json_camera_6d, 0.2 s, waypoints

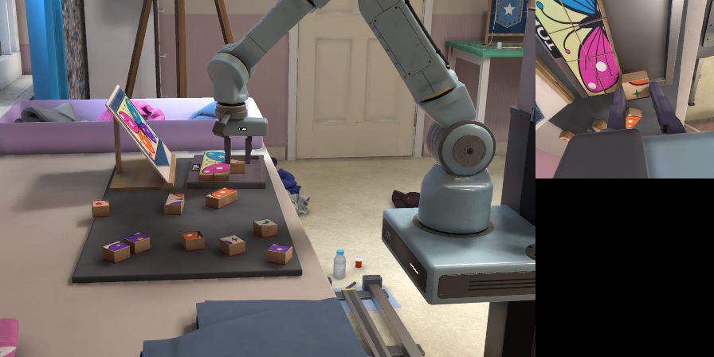R -80 -45 1528, -2 95 30, 100 2 3, 31. Camera 482, 1 -96 -30
{"arm": {"position": [-0.080, -0.045, 1.528], "rotation": [-0.025, -0.305, 0.952, 0.999, 0.016, 0.031], "gripper": 0.031}}

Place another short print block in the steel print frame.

{"arm": {"position": [-0.078, -0.036, 1.529], "rotation": [-0.024, -0.306, 0.952, 0.995, 0.083, 0.052], "gripper": 0.027}}
